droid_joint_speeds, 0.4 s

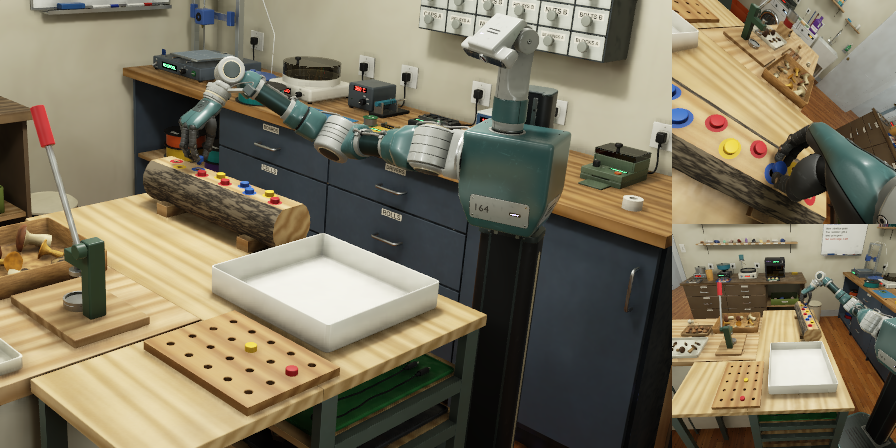R joints 116 118 -73 69 84 -92 -36, 160 -744 157, -1 1 -100, 96 -28 -1, 14, tips 16 32 124, 24 60 125, 6 62 125, -10 42 57, -22 41 53. Torso joints 615. Base. Camera 1965 556 800, -84 -42 -34, -47 88 6

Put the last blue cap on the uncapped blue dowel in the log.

[0.00, 0.00, -0.01, -0.01, 0.00, 0.01, -0.02, 1.00, 0.000, 0.000, 0.000, 0.000, 0.000, 0.000, 0.000, 0.000, 0.000, 0.000, 0.000, 0.000, 0.000, 0.000, 0.000, 0.000, 0.000, 0.000, 0.000]
